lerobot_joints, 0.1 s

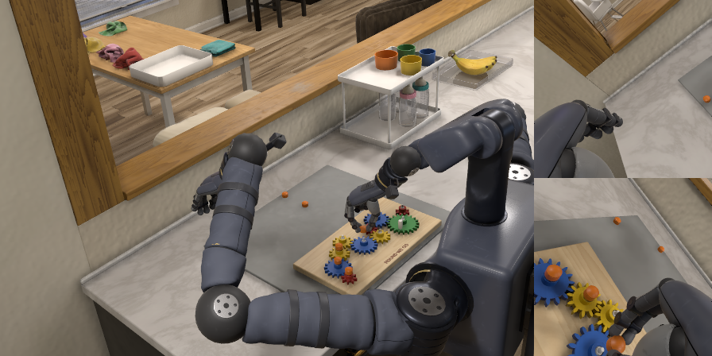R joints 94 72 -97 138 -121 63 -126, 427 -210 93, 0 0 -100, 94 34 0, 11, tips 15 32 124, 23 58 126, 6 59 125, -10 43 56, -22 42 51. L joints 104 42 -68 104 77 -95 51, 540 159 320, 0 0 -100, -99 13 0, 96, tips 15 12 123, 21 -106 124, 4 -106 125, -13 -107 122, -28 -104 102. Torso joints 718. Base. Camera -274 998 1109, 55 -66 -52, -80 -59 -10
{"right_j1.pos": 94.4, "right_j2.pos": 72.3, "right_j3.pos": -97.2, "right_j4.pos": 138.3, "right_j5.pos": -120.7, "right_j6.pos": 63.0, "right_j7.pos": -125.9, "right_grip.pos": 12, "right_thumb_x.pos": 14.9, "right_thumb_y.pos": 32.1, "right_thumb_z.pos": 123.9, "right_index_x.pos": 23.4, "right_index_y.pos": 58.1, "right_index_z.pos": 125.5, "right_middle_x.pos": 5.8, "right_middle_y.pos": 58.6, "right_middle_z.pos": 125.1, "right_ring_x.pos": -10.0, "right_ring_y.pos": 43.0, "right_ring_z.pos": 55.7, "right_little_x.pos": -21.9, "right_little_y.pos": 41.8, "right_little_z.pos": 50.7, "left_j1.pos": 103.7, "left_j2.pos": 42.4, "left_j3.pos": -68.0, "left_j4.pos": 103.5, "left_j5.pos": 77.3, "left_j6.pos": -95.4, "left_j7.pos": 50.8, "left_grip.pos": 100, "left_thumb_x.pos": 15.1, "left_thumb_y.pos": 12.0, "left_thumb_z.pos": 123.1, "left_index_x.pos": 21.1, "left_index_y.pos": -105.7, "left_index_z.pos": 124.2, "left_middle_x.pos": 4.0, "left_middle_y.pos": -106.2, "left_middle_z.pos": 125.3, "left_ring_x.pos": -12.5, "left_ring_y.pos": -106.9, "left_ring_z.pos": 121.5, "left_little_x.pos": -28.1, "left_little_y.pos": -104.4, "left_little_z.pos": 102.2, "t1.pos": 718.3, "forward.pos": 0.0, "left.pos": 0.0, "turn_left.pos": 0.0}

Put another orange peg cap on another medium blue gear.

{"right_j1.pos": 92.5, "right_j2.pos": 72.3, "right_j3.pos": -98.0, "right_j4.pos": 138.7, "right_j5.pos": -123.5, "right_j6.pos": 62.1, "right_j7.pos": -124.7, "right_grip.pos": 0, "right_thumb_x.pos": 15.9, "right_thumb_y.pos": 43.5, "right_thumb_z.pos": 120.6, "right_index_x.pos": 22.6, "right_index_y.pos": 52.3, "right_index_z.pos": 123.6, "right_middle_x.pos": 6.4, "right_middle_y.pos": 54.4, "right_middle_z.pos": 123.4, "right_ring_x.pos": -10.3, "right_ring_y.pos": 42.4, "right_ring_z.pos": 55.9, "right_little_x.pos": -21.3, "right_little_y.pos": 41.4, "right_little_z.pos": 51.0, "left_j1.pos": 103.8, "left_j2.pos": 42.4, "left_j3.pos": -67.9, "left_j4.pos": 103.5, "left_j5.pos": 77.3, "left_j6.pos": -95.4, "left_j7.pos": 50.8, "left_grip.pos": 100, "left_thumb_x.pos": 15.1, "left_thumb_y.pos": 12.0, "left_thumb_z.pos": 123.1, "left_index_x.pos": 21.1, "left_index_y.pos": -105.7, "left_index_z.pos": 124.2, "left_middle_x.pos": 4.0, "left_middle_y.pos": -106.2, "left_middle_z.pos": 125.3, "left_ring_x.pos": -12.5, "left_ring_y.pos": -106.9, "left_ring_z.pos": 121.5, "left_little_x.pos": -28.1, "left_little_y.pos": -104.4, "left_little_z.pos": 102.2, "t1.pos": 718.2, "forward.pos": -0.1, "left.pos": 0.0, "turn_left.pos": 0.0}
